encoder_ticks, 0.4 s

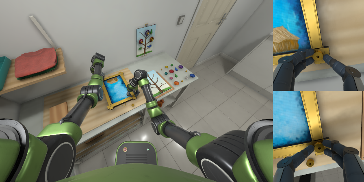R joints -22 25 93 41 -111 108, 536 29 855, 1 -4 -100, 37 -93 4, 20, tips 0 -19 146, 12 18 147, -12 19 146. L joints 7 52 43 -38 -97 -90, 730 365 855, 0 -4 -100, -20 98 -3, 20, tips 0 19 145, 12 -18 147, -12 -18 147. Torso joints 543. Base. Head 0 55. Camera 108 1 1538, 57 0 -82, 0 -100 0
1798,2328,3102,2513,786,3273,20,0,-19,146,12,18,147,-12,19,146,2129,2645,2542,1613,941,1019,20,0,19,145,12,-18,147,-12,-18,147,543,0,0,2048,2049,2674

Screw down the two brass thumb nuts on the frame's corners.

1757,2251,3221,2241,1058,3817,2,0,-6,141,12,8,144,-12,10,143,2156,2508,2797,1809,1200,386,3,0,10,141,12,-11,143,-12,-10,144,543,0,0,2048,2049,2674
